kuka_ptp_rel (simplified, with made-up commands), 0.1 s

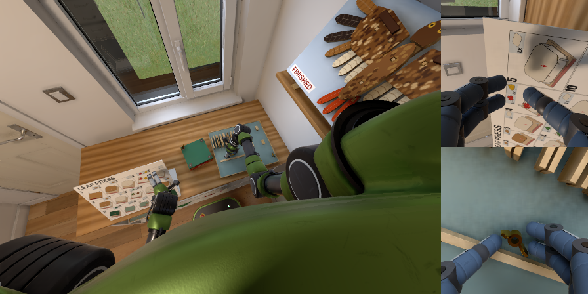R joints 10 4 74 32 -101 55, 436 -223 825, 0 0 -100, 42 -91 0, 26, tips 0 -22 146, 12 21 147, -12 21 147. L joints -29 -39 133 -26 -79 47, 365 228 1050, 87 33 -37, -39 0 -92, 18, tips 0 18 146, 12 -17 146, -12 -17 147. Torso joints 787. Base. Head -20 64. Camera 90 -20 1771, 40 -14 -90, -34 -94 0

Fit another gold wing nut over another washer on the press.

R: GRIP(26.7)
L: GRIP(17.7)
